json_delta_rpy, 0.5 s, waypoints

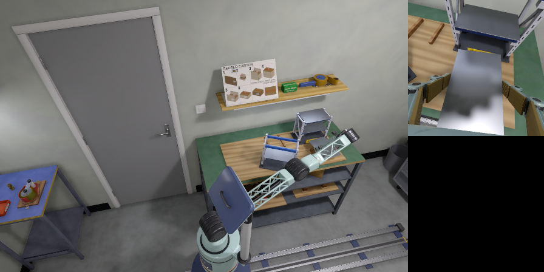R -1119 134 100, -25 -47 -85, -89 46 0, 149. Base. Camera 530 604 1678, -47 -56 -68, -72 69 -8

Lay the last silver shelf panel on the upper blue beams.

{"arm": {"position": {"x": -41.6, "y": 29.9, "z": 9.0}, "rotation": {"roll": 3.6, "pitch": -5.5, "yaw": -31.9}, "grip": 0.79}, "base": {"forward": -0.2, "left": 0.1, "turn_left": 0.0}}
